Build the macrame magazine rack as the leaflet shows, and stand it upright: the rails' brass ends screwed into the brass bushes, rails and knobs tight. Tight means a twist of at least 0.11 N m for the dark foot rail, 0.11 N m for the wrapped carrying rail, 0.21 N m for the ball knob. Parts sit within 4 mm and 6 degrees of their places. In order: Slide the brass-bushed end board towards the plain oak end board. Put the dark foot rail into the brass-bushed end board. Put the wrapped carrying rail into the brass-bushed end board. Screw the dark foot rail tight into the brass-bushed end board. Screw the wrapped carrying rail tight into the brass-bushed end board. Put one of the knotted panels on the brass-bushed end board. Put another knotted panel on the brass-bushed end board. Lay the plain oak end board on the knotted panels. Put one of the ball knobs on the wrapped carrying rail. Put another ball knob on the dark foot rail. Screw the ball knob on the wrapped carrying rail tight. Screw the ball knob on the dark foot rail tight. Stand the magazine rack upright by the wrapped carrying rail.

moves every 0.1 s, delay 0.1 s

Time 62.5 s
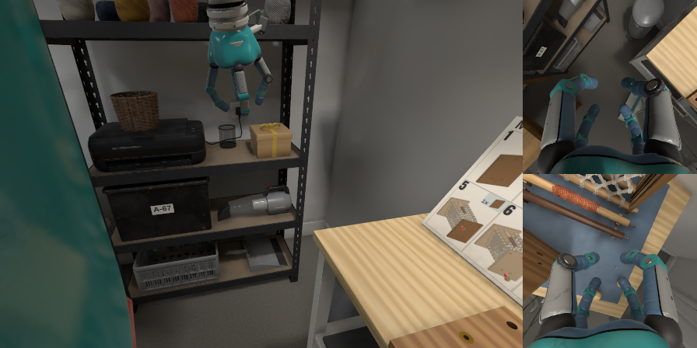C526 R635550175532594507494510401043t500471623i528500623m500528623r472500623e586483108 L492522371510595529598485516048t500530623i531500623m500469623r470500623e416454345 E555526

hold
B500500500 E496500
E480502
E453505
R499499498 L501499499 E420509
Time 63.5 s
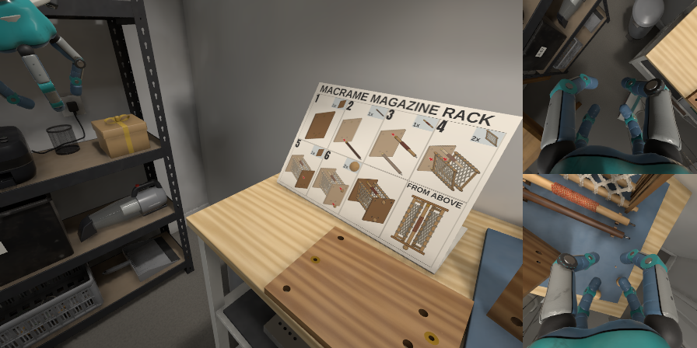C530 R640549261523594524551510415043t500471623i528500623m500528623r472500623e638482178 L412520342491595530571485569048t500530623i531500623m500469623r470500623e364453278 E521530

R500499502 E381513
E410510
E445506
hold
hold
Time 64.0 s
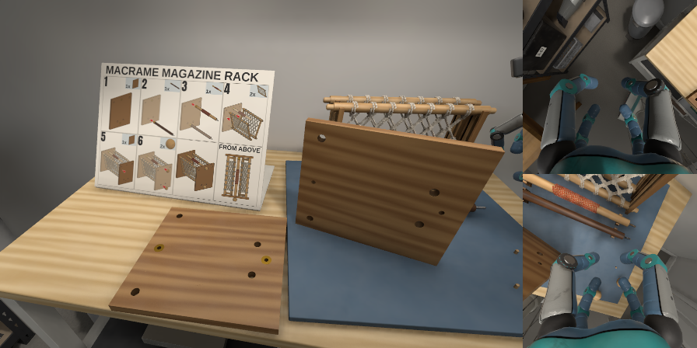C534 R595547336505594533591510459043t500471623i528500623m500528623r472500623e641480267 L362519271476595519519485597048t500530623i531500623m500469623r470500623e359451191 E486534

hold
hold
hold
hold
R495494503500508504500 L502497503503496495500
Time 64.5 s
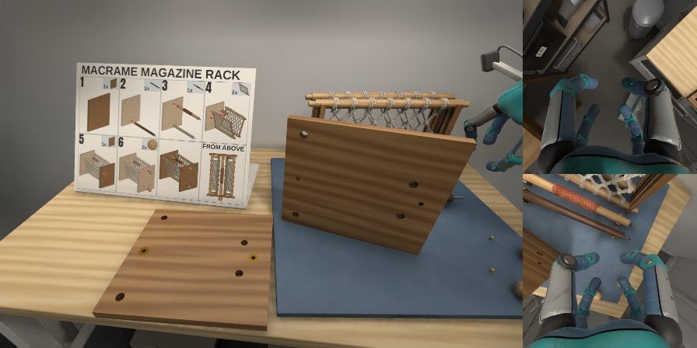C534 R591547339503594533592510462043t500471623i528500623m500528623r472500623e640480272 L361519266475595519516485598048t500530623i531500623m500469623r470500623e360451186 E484534

R489490506500516507500 L505495508507491490500t500499500i499500500m500501500
R488487506501522510500 L508494513509486487500
R490490505502524510500 L510493519509482484500
R494513509502516507500 L514493527507477484500
R498537516501507503500 L518494533505473486500
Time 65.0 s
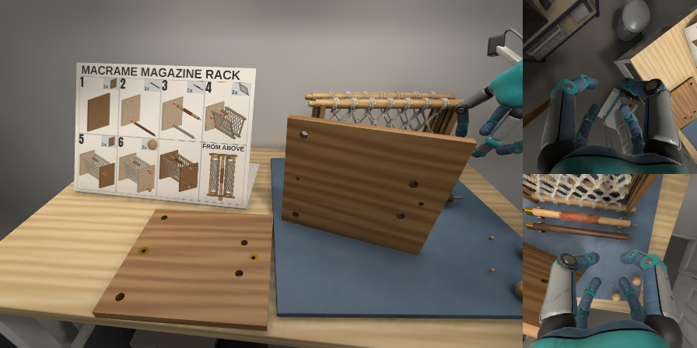C534 R587543341501594533575522437043t500471623i528500623m500528623r472500623e638483274 L364517272489596526492473596046t500530623i530500623m500470623r470500623e360451187 E484534

R500547518 L523496526504474494500
R500544516 L525497514504478502500
R500537512 L521498503504484505500
R500530509 L515499498503489505500
R500523508 L508499498502495503500
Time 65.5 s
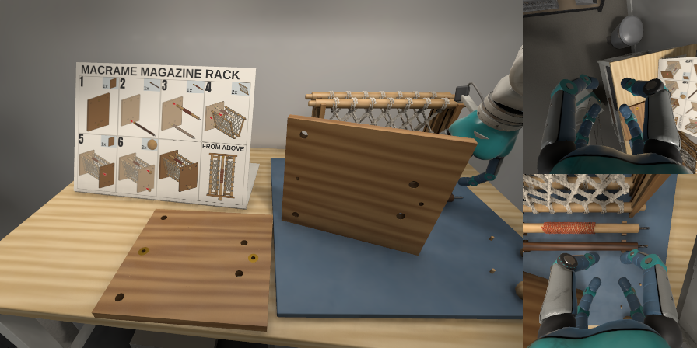C534 R586565350500594534570524433043t500471623i528500623m500528623r472500623e631499277 L375515282485594529452467581046t500529623i530500623m500470623r470500623e358460199 E484534

R500517507
R500509503
hold
hold
hold
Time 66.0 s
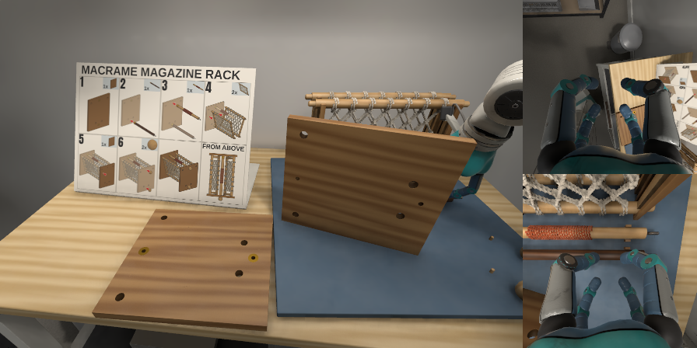C534 R586573353500594534570524433043t500471623i528500623m500528623r472500623e628504278 L377515282481593530449464579046t500529623i530500623m500470623r470500623e358460200 E484534

R501506502
R501514505501501501500
R500519507
R500520507
R500517506
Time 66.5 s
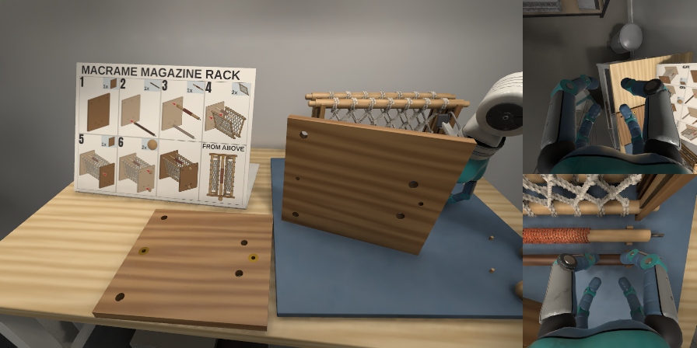C534 R586579355500594535570525433043t500471623i528500623m500528623r472500623e626507279 L377515282481593530449464579046t500529623i530500623m500470623r470500623e358460200 E484534

R500513504
R500506502
hold
hold
Rt500505500i496500500m500496500r504500500
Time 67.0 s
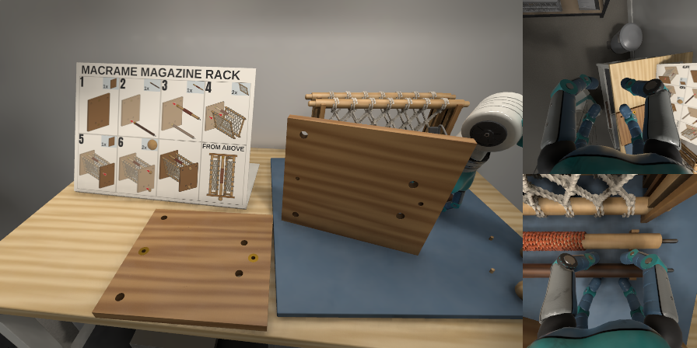C534 R586585357500594535570525433043t500471623i528500623m500528623r472500623e622510280 L377515282481593530449464579046t500529623i530500623m500470623r470500623e358460200 E484534

Rt500506500i495500500m500495500r505500500
Rt500506500i495500500m500495500r505500500
Rt500506500i495500500m500495500r505500500
Rt500506500i495500500m500495500r505500500
Rt500501500i495500500m500495500r505500500
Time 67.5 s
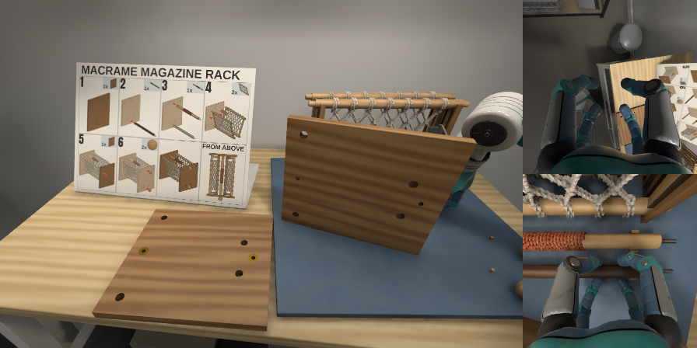C534 R586585357500594535570525433031t500478624i523500623m500522623r477500623e622510280 L377515282481593530449464579046t500529623i530500623m500470623r470500623e358460200 E484534

Rt500506497i493500497m500493497r507500497
Rt500517491i479500489m500479489r521500489
Rt500521488i473500484m500474484r527500484
Rt500520489i475500485r525500485
Rt500519490m500476486
Ri476500486r524500486
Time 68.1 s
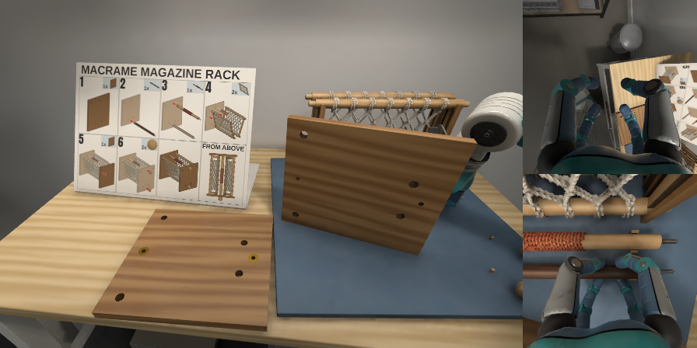C534 R586585357500594535570525433025t500481623i519500622m500519622r481500622e622510280 L377515282481593530449464579046t500529623i530500623m500470623r470500623e358460199 E484534

Rt500521488i473500483m500473483r527500483
Rt500520489i474500485m500475485r526500485
Rt500518490i476500486m500476486r524500486
R500496498
R500487496m500476487
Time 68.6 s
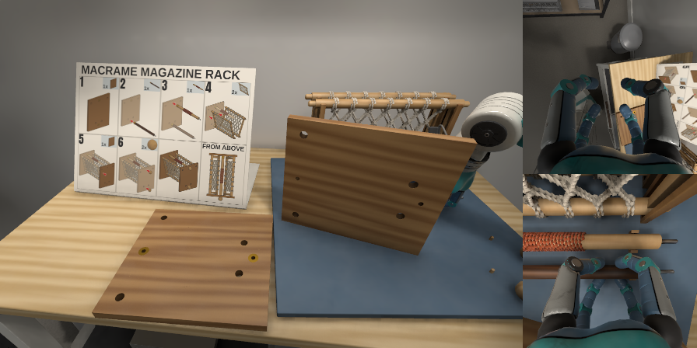C534 R586585357500594535570525433025t500481623i519500622m500519622r481500622e622510280 L377515282481593530449464579046t500529623i530500623m500470623r470500623e358460200 E484534

R501475492
R500464488
R500457484t500520489i474500485m500475485r526500485
R500450482t500522487i471500481m500472482r529500481
R500445483501500501500t500524485i469500478m500469479r532500478
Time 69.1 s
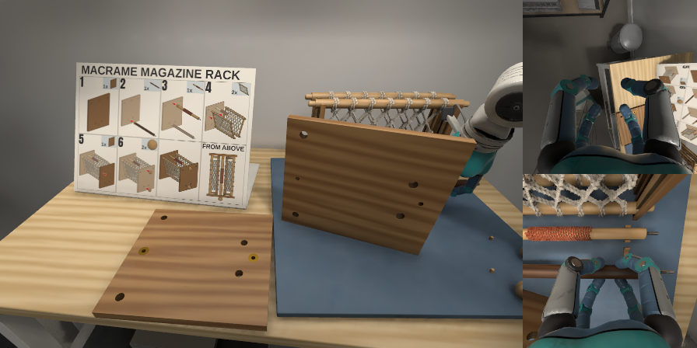C534 R586571352500594535570525433024t500481623i519500622m500519622r481500622e629503278 L377515282481593530449464579046t500529623i530500623m500470623r470500623e357460200 E484534

R499446496505498502500t500525484i467500477m500468478r533500477
R498449512509496503500
R497455531514494504500
R497461543517492504500
R498463547519491503500
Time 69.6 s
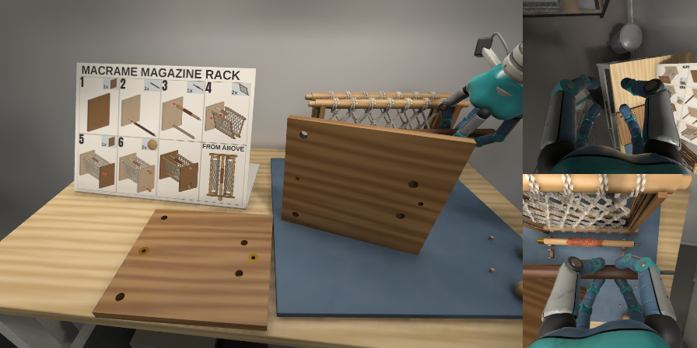C534 R585544355494588547572536441024t500482622i519500622m500519622r481500622e636489276 L377515282481593530449464579046t500529623i530500623m500470623r470500623e358460200 E484534

R498462547521491502500
R498460545522490501500
R496459541522488500500
R489459533521485498500
R482462524520482495500
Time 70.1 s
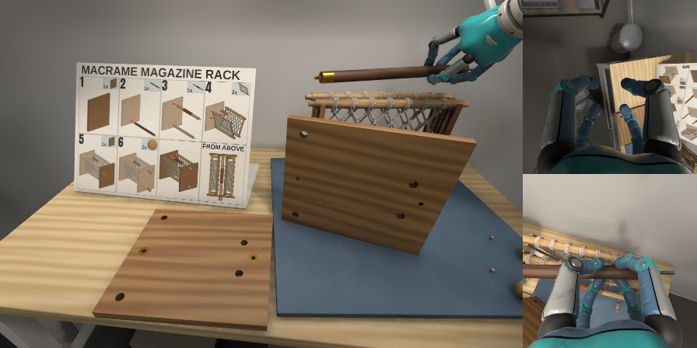C534 R583523380480564574579555474024t500482622i519500622m500519622r481500622e633488280 L377515282481593530449464579046t500529623i530500623m500470623r470500623e358460200 E484534

R475467513519480494500
R469472504518479493500
R465478495516478492500
R462482487515477491500
R460487479514477491500
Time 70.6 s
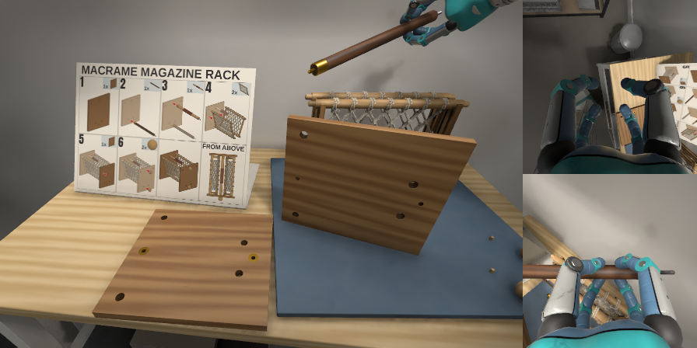C534 R568506387457541580586545523024t500482622i519500622m500519622r481500622e632485283 L377515282481593530449464579046t500529623i530500623m500470623r470500623e357460200 E484534

R458492473514477492500e501486502
R457495466514476492500e501484502
R457498461514476492500
R458501457515477493500
R459502455517478494500
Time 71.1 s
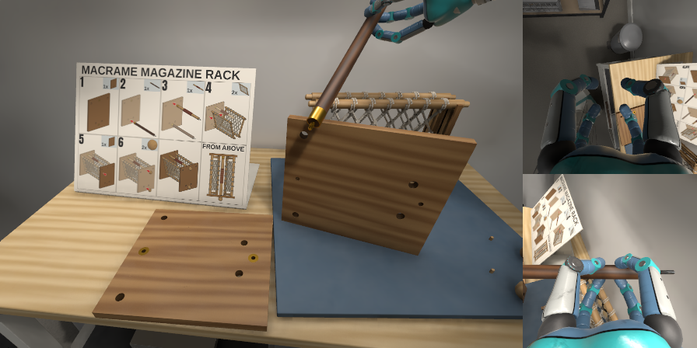C534 R545502371430530565571519567024t500482622i519500622m500519622r481500622e632479284 L377515282481593530449464579046t500529623i530500623m500470623r470500623e358460200 E484534

R459504455519478495500
R460506456520480496500
R461508457521482497500
R462511458523484498500
R462512461525486499500
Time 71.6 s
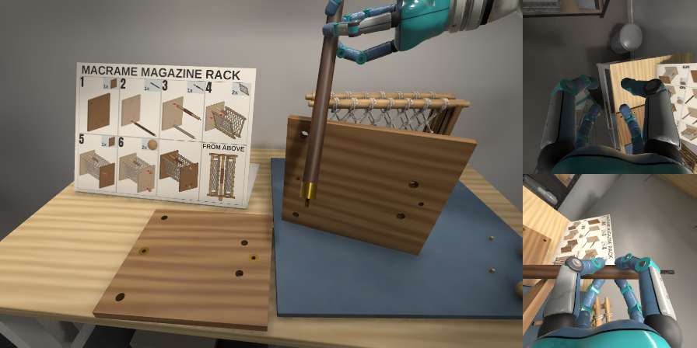C534 R523506347412518543541484590024t500482622i519500622m500519622r481500622e630482286 L377515282481593530449464579046t500529623i530500623m500470623r470500623e358460200 E484534

R462515463525487499500
R464517465525490499500
R468519468523492499500t500524485i468499478r533499477
R475521472520494499500
R482521478516496499500
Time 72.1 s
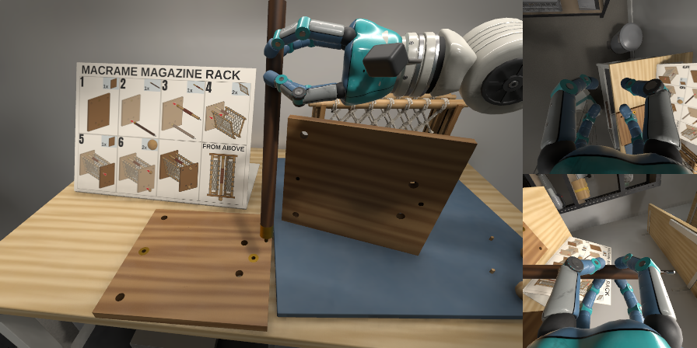C534 R503514327404504528521443579024t500482622i519500622m500519622r481500622e621506285 L377515282481593530449464579046t500529623i530500623m500470623r470500623e358460200 E484534

R489520485511497499500
R495516492506499499500e495507499
R499509496e498502500
R500502498i468499478r533499477
Ri468499478r533499477
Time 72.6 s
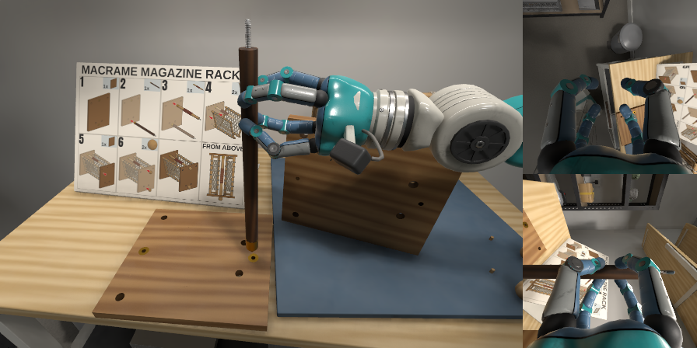C534 R497524321403500525518429569024t500482622i519500622m500519622r481500622e617514283 L377515282481593530449464579046t500529623i530500623m500470623r470500623e358460200 E484534

Ri468499478r533499476
R500499500i468499478r533499476
R500501499i468499478r533499476
R500502499i468499478r533499477
R501503499i468499478r533499477
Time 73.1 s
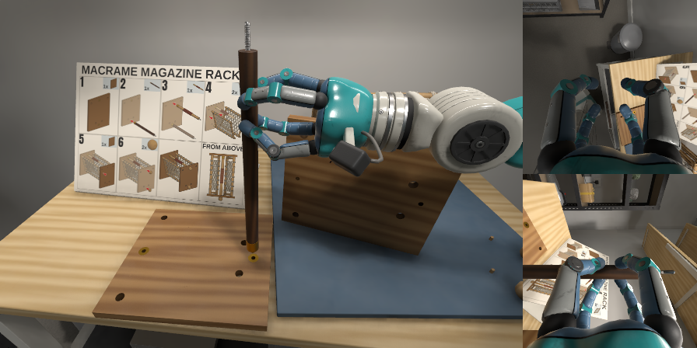C534 R497524321403500525517429569024t500482622i519500622m500519622r481500622e617514283 L377515282481593530449464579046t500529623i530500623m500470623r470500623e358460200 E484534

R500503499i468499478r533499477
R500504499i468499478r533499477
R500504499i468499478r533499477
R500503499i468499478r533499477
R500503499i468499478r533499477
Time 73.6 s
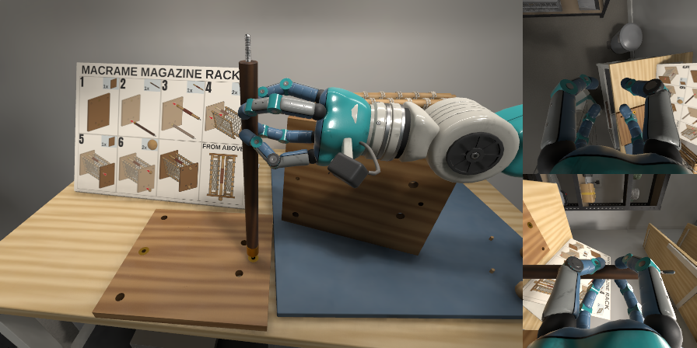C534 R497527320403501525517429569024t500482622i519500622m500519622r481500622e616514283 L377515282481593530449464579046t500529623i530500623m500470623r470500623e358460200 E484534

R501503499i468498478r533499477
R501503500i468498478r533498477
R500503500i468498478r533498477e499502499
R500502499i468498478r533498477e499502499
R500501499i468498477r533498476e500501500
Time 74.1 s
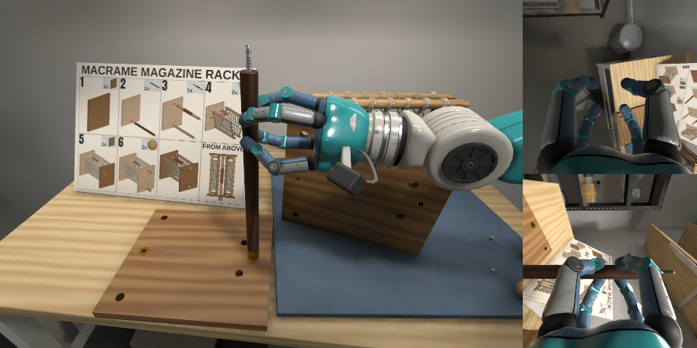C534 R497530320403500525517429569024t500482622i519500622m500519622r481500622e616514284 L377515282481593530449464579046t500529623i530500623m500470623r470500623e358460200 E484534

Ri468498477r533498476
Ri468498477r533498476
Ri468498478r533498477
Rt500519490i474499485m500475485r526499484
Rt500507497i490499496m500491496r510499496
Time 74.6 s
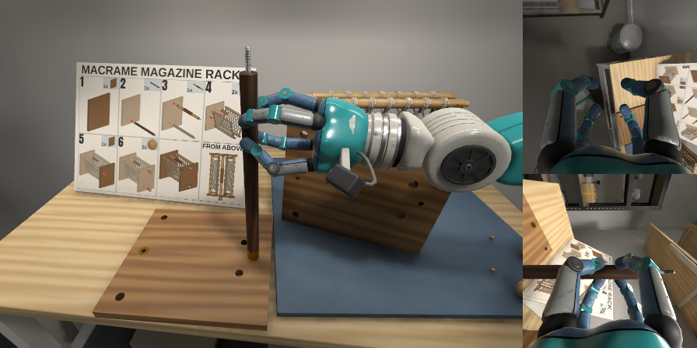C534 R497530320403500525517429569024t500482622i519500622m500519622r481500622e616514284 L377515282481593530449464579046t500529623i530500623m500470623r470500623e358460200 E484534

Rt500499500i501500500m500501500r499500500
Rt500498500i502500500m500502500r498500500
Rt500497500i502500500m500502500r498500500
Rt500497500i502500500m500502500r497500500
Rm500502500
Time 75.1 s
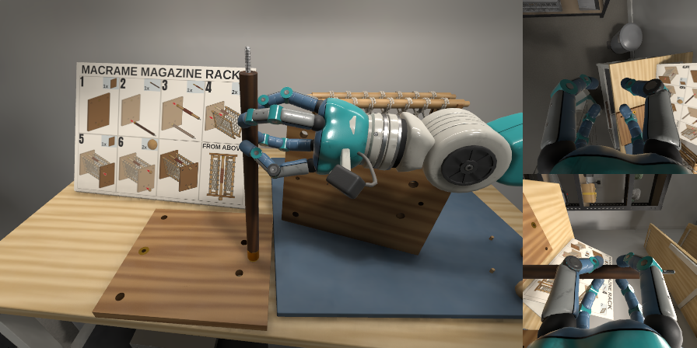C534 R497530320403500525517429569030t500478623i522500623m500522622r478500623e616514284 L377515282481593530449464579046t500529623i530500623m500470623r470500623e358460200 E484534

Rt500499499i502500499
Ri501500499
Rt500499500i501500500
Rt500498501i501500501m500501500r499500500
Ri502500501m500502501
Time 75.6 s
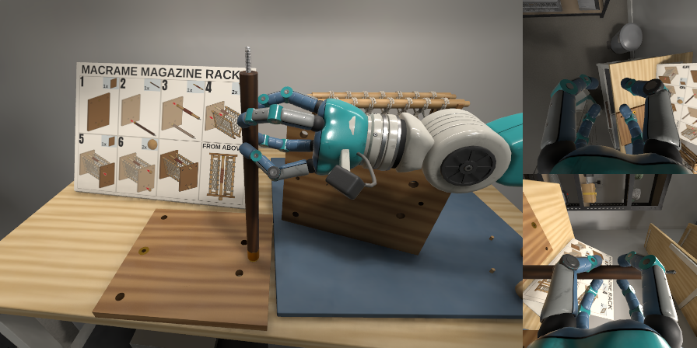C534 R497530320403501525517429569034t500476622i524500622m500524622r476500623e616514284 L377515282481593530449464579046t500529623i530500623m500470623r470500623e358460200 E484534

Rr498500501
R501499499t500499500
Rm500501500
hold
hold
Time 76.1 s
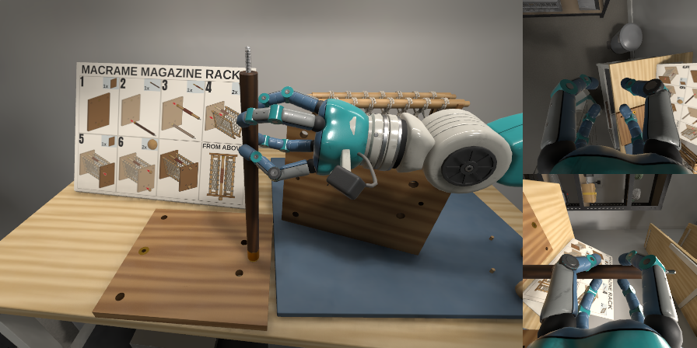C534 R497530320403500525517429569038t500474623i525500623m500525623r474500623e616514283 L377515282481593530449464579046t500529623i530500623m500470623r470500623e358460200 E484534

R512498497t500494500i506500500m500506500r494500499
R523497495499500501500
R526494498491501503500r495500500
R521490505481503507500e515486495
R514487514471505511500
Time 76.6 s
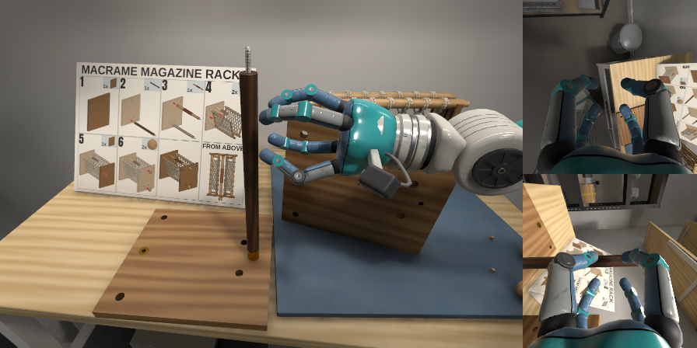C534 R505529319403500526519434573049t500469623i530500623m500531623r469500623e622509282 L377515282481593530449464579046t500529623i530500623m500470623r470500623e357460200 E484534

R510486521463507514500
R508486525461509515500
R508488525461509515500
R506491520469507512500
R504494515478506509500
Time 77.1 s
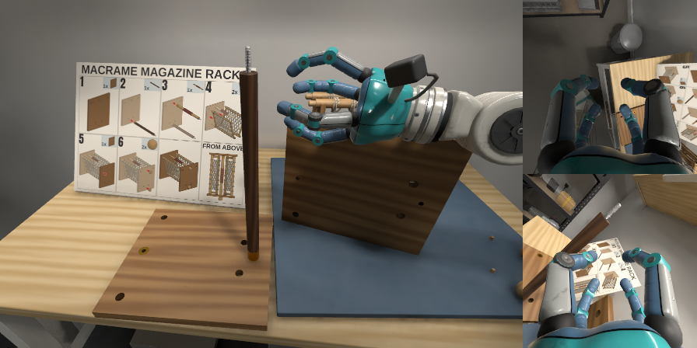C534 R511522331408498539539498592050t500468623i531500623m500532623r468500623e624508280 L377515282481593530449464579046t500529623i530500623m500470623r470500623e358460200 E484534

R504496512482505508500e496514492
R504496511483505507500e500494505
R504496516477506508500e502476518
R506498522469509511500e501467524
R508501526465512512500e499467523
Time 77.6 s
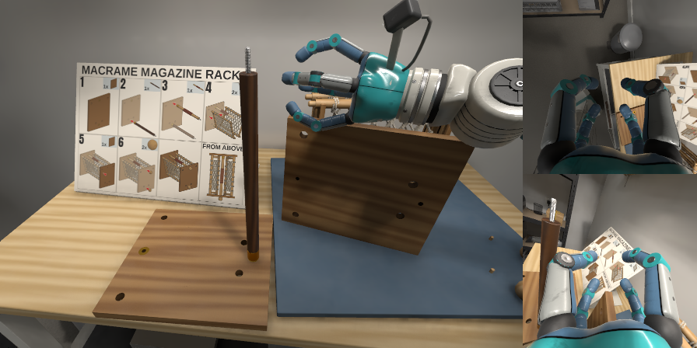C534 R513520339413501548545540580050t500468623i531500623m500532623r468500623e624508281 L377515282481593530449464579046t500529623i530500623m500470623r470500623e357460200 E484534

R509503526463514511500
R510506523463515510500 L501499499
R511508521464516509500
R513509519465517508500
R515510517466519506500
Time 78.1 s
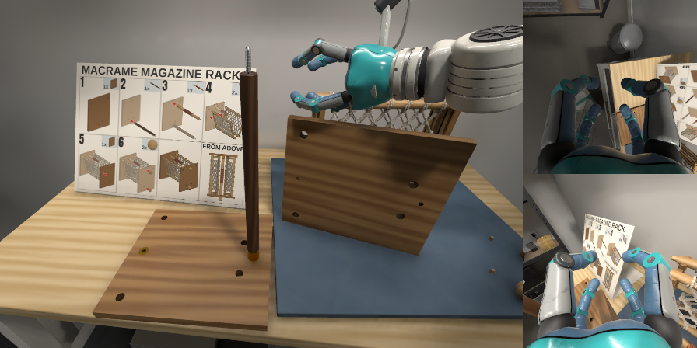C534 R518524353425522562545586523050t500468623i531500623m500532623r468500623e622490292 L377515282481593530449464579046t500529623i530500623m500470623r470500623e358460200 E484534

R517510514468520505500
R520509511469521505500
R522508509470522505500
R523507507471524505500
R524506504472526505500
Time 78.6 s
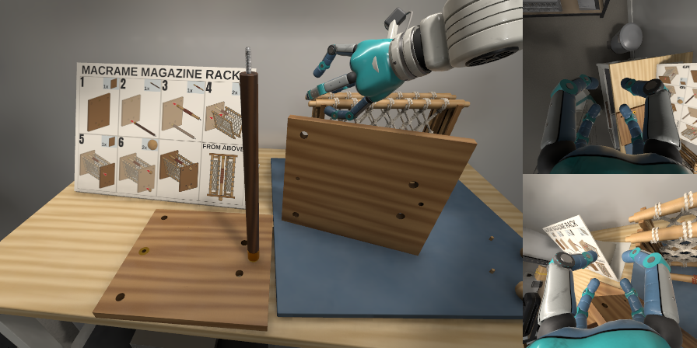C534 R528530361445554564529584455050t500468623i531500623m500532623r468500623e619475298 L377515282481593530449464579046t500529623i530500623m500470623r470500623e358460200 E484534

R526505502474528505500
R527505500475529504500
R527505498477530503500
R527504496478531502500
R527504494479532502500
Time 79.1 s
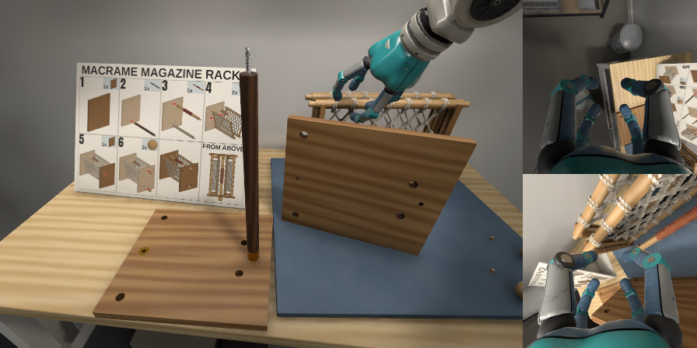C534 R543535362471579554487553416050t500468623i531500623m500532623r468500623e618467299 L377515282481593530449464579046t500529623i530500623m500470623r470500623e358460200 E484534

R526506492481532501500
R525509490481532499500
R520519493484528499500
R514534501488521499500
R509546507492513499500
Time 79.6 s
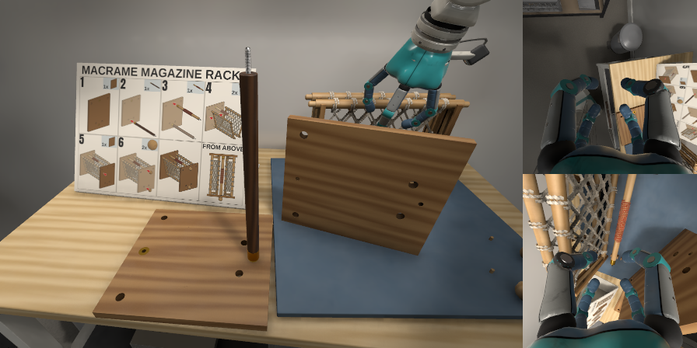C534 R557541358496595532437523425050t500468623i531500623m500532623r468500623e616467301 L377515282481593530449464579046t500529623i530500623m500470623r470500623e358460200 E484534

R504548511
R501544510
R500538508
R501530506
R502522505
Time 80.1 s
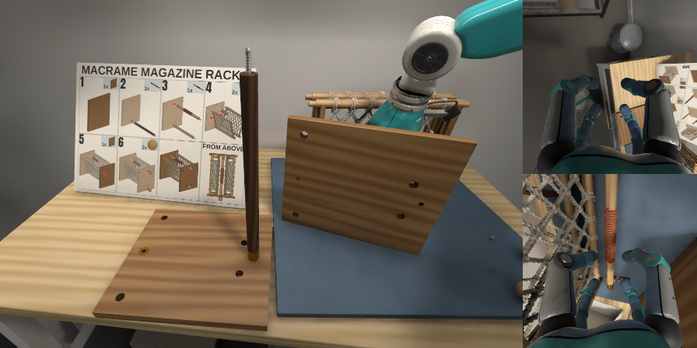C534 R559566363500597525429518432050t500468623i531500623m500532623r468500623e607482305 L377515282481593530449464579046t500529623i530500623m500470623r470500623e358460200 E484534

R502513504
R501506501
hold
hold
R500506501501501500500
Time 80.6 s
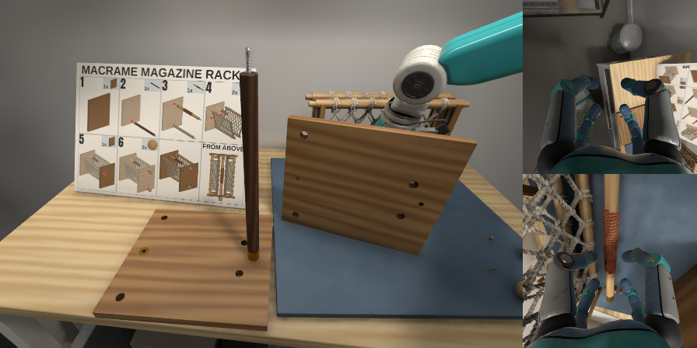C534 R560573364500597526429518431050t500468623i531500623m500532623r468500623e605486305 L377515282481593530449464579046t500529623i530500623m500470623r470500623e358460200 E484534

R500514503501502499500
R500520503501502499500
R501520504
R501517504
R500512503
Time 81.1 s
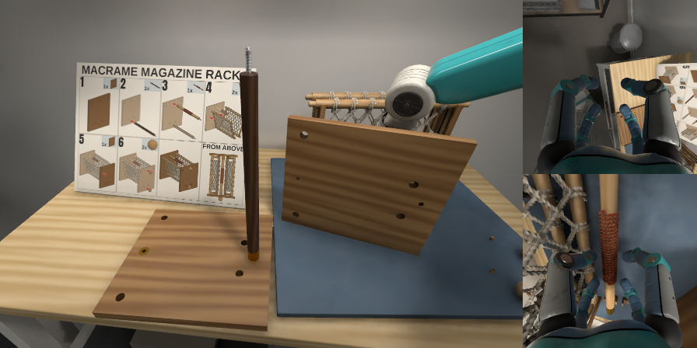C534 R560581366501596527428520433050t500468623i531500623m500532623r468500623e601492306 L377515282481593530449464579046t500529623i530500623m500470623r470500623e358460200 E484534

R500506501
hold
R501499500
hold
Rt500504500i497500500m500496500r504500500
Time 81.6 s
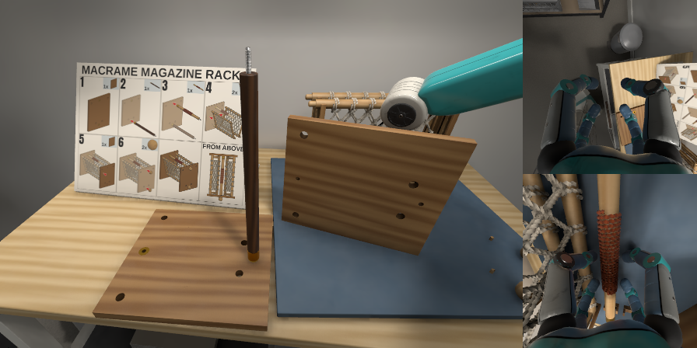C534 R560585367501596527428520433050t500468623i531500623m500532623r468500623e599494306 L377515282481593530449464579046t500529623i530500623m500470623r470500623e358460200 E484534

Rt500505500i496500500m500495500r505500500
Ri496500500m500495500r505500500
Rt500505500i496500500m500495500r505500500
Rt500505500i496500500m500495500r505500500
Rt500502500i496500500m500499500r505500500
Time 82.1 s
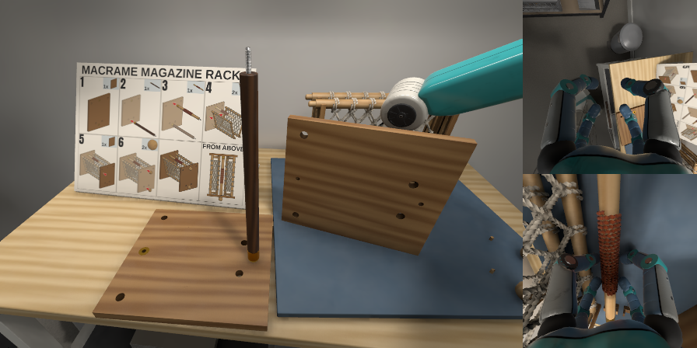C534 R560585367501596527428520433040t500473623i527500623m500527623r473500623e599495306 L377515282481593530449464579046t500529623i530500623m500470623r470500623e358460200 E484534

Ri500500501m500498500r501500500
Rt500511496i486500495m500484494r515500494
Rt500521490i472500485m500470484r528500484
Rt500526485i464500477m500463476r536500476
Ri466500478
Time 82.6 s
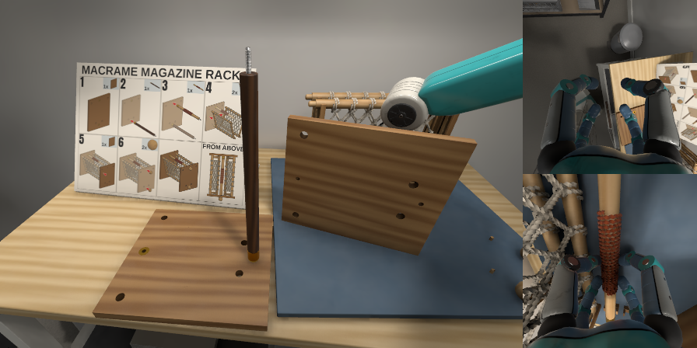C534 R560585367501596527428520433034t500477623i524500622m500524623r477500623e599494306 L377515282481593530449464579046t500529623i530500623m500470623r470500623e358460200 E484534

Ri467500479r533500478
Rr533500478
hold
hold
R499486497
